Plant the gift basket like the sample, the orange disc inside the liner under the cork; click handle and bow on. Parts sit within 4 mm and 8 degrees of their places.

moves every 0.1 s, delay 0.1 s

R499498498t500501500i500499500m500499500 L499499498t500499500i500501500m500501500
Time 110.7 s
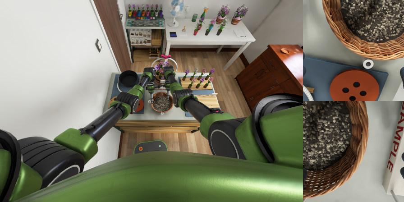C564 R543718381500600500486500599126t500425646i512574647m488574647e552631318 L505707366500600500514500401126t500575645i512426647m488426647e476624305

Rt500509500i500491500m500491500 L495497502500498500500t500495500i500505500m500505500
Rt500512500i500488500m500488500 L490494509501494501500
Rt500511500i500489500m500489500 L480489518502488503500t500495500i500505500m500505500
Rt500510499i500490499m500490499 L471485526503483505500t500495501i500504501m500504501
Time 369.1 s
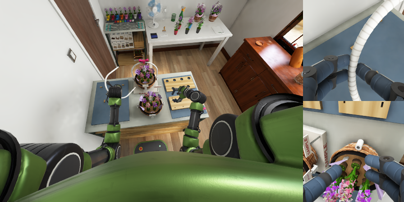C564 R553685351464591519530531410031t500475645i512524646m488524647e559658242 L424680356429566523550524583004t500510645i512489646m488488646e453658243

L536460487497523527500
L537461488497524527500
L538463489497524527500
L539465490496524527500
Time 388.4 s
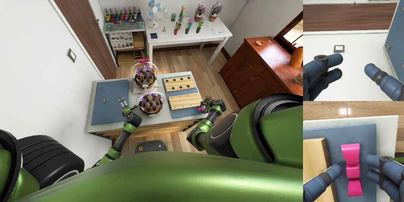C564 R630732345500600500518501402031t500475645i512524646m488524647e575657267 L447680338442504581493599490030t500524646i512477647m488477647e442656217

hold
Rt500504500i500496500m500495500
R500499499m500494500
Rt500504500i500496500
Rt500504500i500496500m500494499
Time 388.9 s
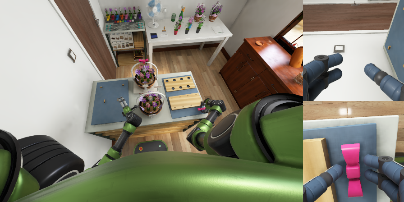C564 R630732345500600501518501402025t500478645i512521646m488520647e575657267 L447680338442504581493599490030t500524646i512477647m488477647e442656217

Rt500504500i500496500m500494499
Rt500504500i500496500m500495500
Rt500504500i500496500m500496500
Rt500499500i500496500m500501500
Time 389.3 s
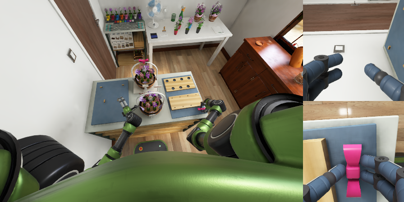C564 R631732345500600500518501402017t500482645i512517646m488515647e575657267 L447680338442504581493599490030t500524646i512477647m488477647e442656217

Ri500496500
Ri500495500
Ri500495500
Ri500495500
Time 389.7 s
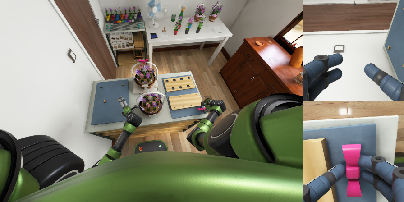C564 R631732345500600500518501402016t500480645i512512647m488516646e575657267 L447680338442504581493599490030t500524646i512477647m488477647e442656217

Rt500508497i500495498m500494498
Rt500520491i500487493m500485494
R499498499t500523489i500484492m500483493
R499489499t500524488i500481490m500481492
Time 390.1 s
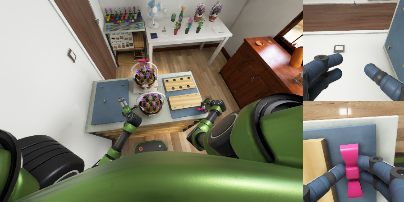C564 R631732345500600500518501402012t500483644i512511646m488514646e575657267 L447680338442504581493599490030t500524646i512477647m488477647e442656217

R499481499500499499500t500524488i500479490m500479491
R498477499500495498500
R495480499500488496500
R492483500500480493500
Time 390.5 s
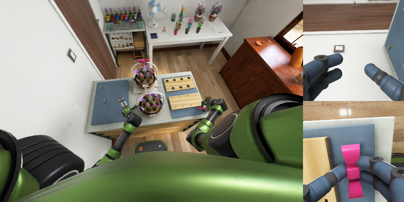C564 R630726345501600501521500402011t500484643i512511646m488514646e574657266 L447680338442504581493599490030t500524646i512477647m488477647e442656217

R489484500500473491500
R486485501500468489500
R483486500500465488500
R479487500500464488500
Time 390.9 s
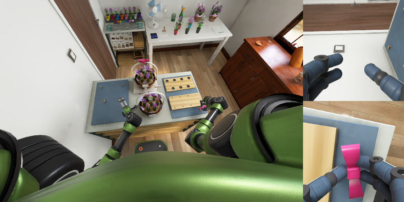C564 R627721346512599503551496414011t500484643i512511646m488514646e571657264 L447681338442504581493599490030t500524646i512477647m488477647e442656217

R478488500500464489500
R476488501500463489500
R475489501500462488500t500525487i500478488m500478489
R473488500500461488500t500523489i500479489m500479490
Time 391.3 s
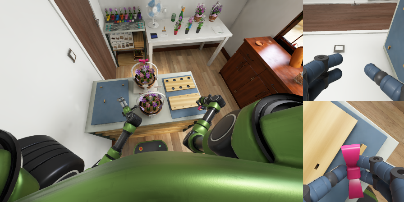C564 R620717346523597511581487443011t500484643i512511646m488514646e568658261 L447681338442504581493599490030t500524646i512477647m488477647e442656217

R473488500500461488500t500525488i500478489m500478490
R472489500500461488500t500528485i500475487m500475488
R472489500500460488500t500531482i500473485m500472486
R471490500500460488500t500533480i500471483m500471484
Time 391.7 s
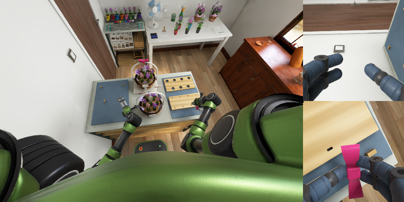C564 R611714347530593523595473485011t500484643i512511646m488514646e564658258 L447681338442504581493599490030t500524646i512477647m488477647e442656217

R472489500500460488500
R472489500500461488500t500532481
R472488500500461488500
R471488500500461488500
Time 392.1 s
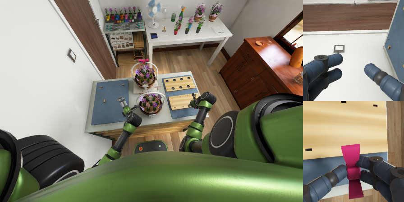C564 R601710347528588538587460529010t500485643i512511646m488514646e562659254 L447681338442504581493599490030t500524646i512477647m488477647e442656217

R471488500500460488500
R471488501500460488500
R472488501500460488500
R472487500500461488500
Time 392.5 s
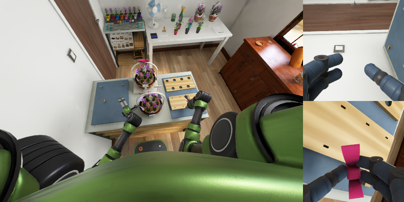C564 R591706348520584550558449564010t500485643i512511646m488514646e561659250 L447681338442504581493599490030t500524646i512477647m488477647e442656217

R472486500500461488500t500529484i500474485m500474486
R471485501500460488500t500532481i500471483m500471484
R471484501501460488500t500529484i500474485m500473486
R471483501501460488500t500524488i500478488m500477489
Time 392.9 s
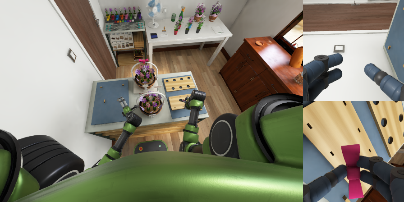C564 R581701349507582556515443581010t500485643i512511646m488514646e561658248 L447681338442504581493599490030t500524646i512477647m488477647e442656217

R471482501501461488500t500522490i500479489m500479490
R471480502501460489500
R470477502501460489500
R470475502501460489500
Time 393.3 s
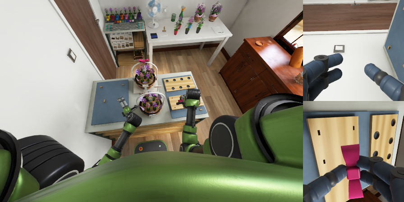C564 R571695349491582557469443576011t500484644i512511646m488514646e561658247 L447681338442504581493599490030t500524646i512477647m488477647e442656217

R469473502501460488500
R469472502501460488500
R469471502501460488500
R468470503501460489500
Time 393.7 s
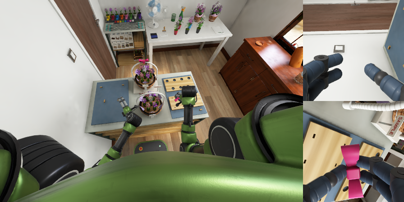C564 R560686350477583550430450551011t500484644i512511646m488514646e562659250 L447681338442504581493599490030t500524646i512477647m488477647e442656217

R468470503501461489500
R467469502501461489500
R467469502502460488500
R467470502501460488500
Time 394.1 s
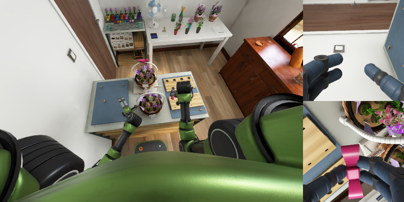C564 R548676351468587538409460512011t500484644i512511646m488514646e561659256 L447681338442504581493599490030t500524646i512477647m488477647e442656217

R467470502501460488500
R466471501501460488500
R465472500501460488500
R465473500502460488500
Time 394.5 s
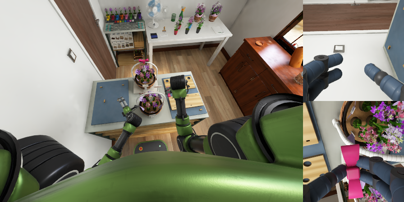C564 R537666351466591523409474467011t500484644i512511646m488514646e559658264 L447681338442504581493599490030t500524646i512477647m488477647e442656217

R465475500502461488500
R464477499502461488500
R464479499501461488500
R465481499501460487500
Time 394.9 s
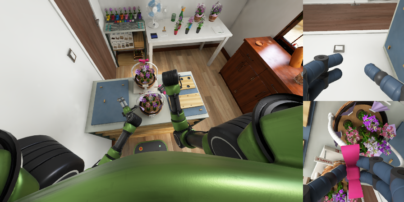C564 R525658351472595510431487429011t500484644i512511646m488514646e554656272 L447681338442504581493599490030t500524646i512477647m488477647e442656217

R466483499501461487500
R468486498502462488500
R471489497502463488500
R476494497502464489500
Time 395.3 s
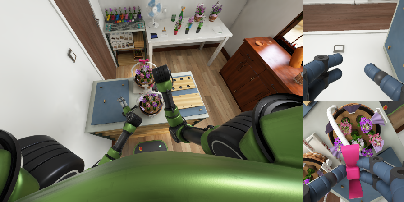C564 R513652350485599501469497405011t500484644i512511646m488514646e548654277 L447681338442504581493599490030t500524646i512477647m488477647e443656217

R480498498502466489500
R485503498501471491500
R489508498501478493500
R494514498501487496500t500522491m500478489
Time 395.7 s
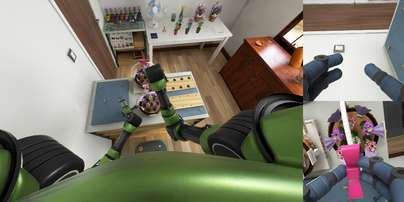C564 R507652350497600500507500400011t500484644i512511646m488514646e545654278 L447681338442504581493599490030t500524646i512477647m488477647e443656217

R498518499
R501514499
R501508499
hold
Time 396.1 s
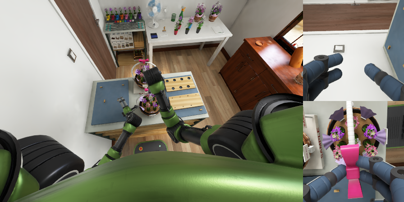C564 R506657350500600500515500401011t500483644i512510646m488513645e547655276 L447681338442504581493599490030t500524646i512477647m488477647e442656217

hold
hold
R501503498
R501506498
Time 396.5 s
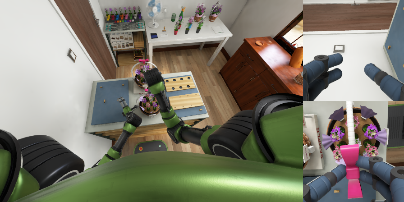C564 R506658350500600500515501401011t500483644i512510645m488513645e547655275 L447681338442504581493599490030t500524646i512477647m488477647e443656217

R501509498
R501509499
R501508499
R501507499
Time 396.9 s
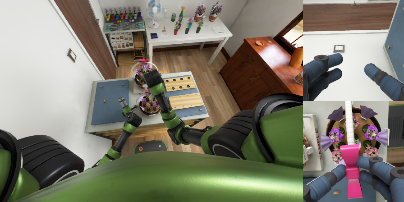C564 R506661350500600500515500401011t500483644i512510645m488513645e548655274 L447681338442504581493599490030t500524646i512477647m488477647e442656217

R501505499
hold
hold
hold
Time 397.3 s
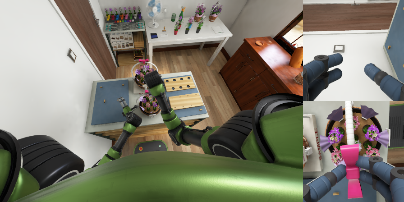C564 R506663350500600500515501401011t500483644i512510645m488513645e549656273 L447681338442504581493599490030t500524646i512477647m488477647e442656217

hold
hold
hold
R500503499
